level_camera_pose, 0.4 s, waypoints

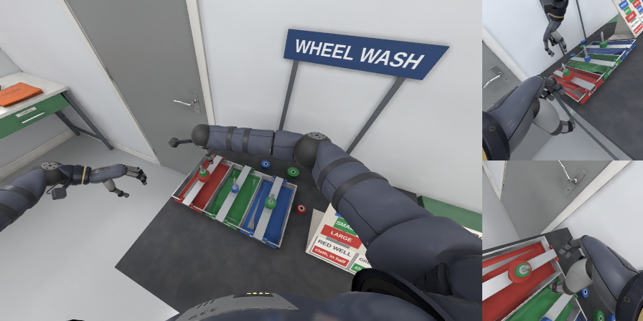R -129 534 483, 7 100 0, -13 0 99, 62, tips 15 8 125, 24 85 126, 7 85 125, -10 40 66, -22 40 59. L -402 549 325, 35 93 -5, -75 25 -61, 60, tips 15 -9 124, 21 -84 125, 4 -84 125, -13 -84 122, -27 -86 109. Base. Head -8 50. Camera 715, 0 77 64, 100 0 0
R468634371507600500487500599062t500500500i500500500m500500500r500500500l500500500 L400637331535593495425525439060t500500500i500500500m500500500r500500500l500500500 B500500500 E500500

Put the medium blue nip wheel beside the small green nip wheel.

R498650384508600503490498600062i500501500 Lr500501500l500501501
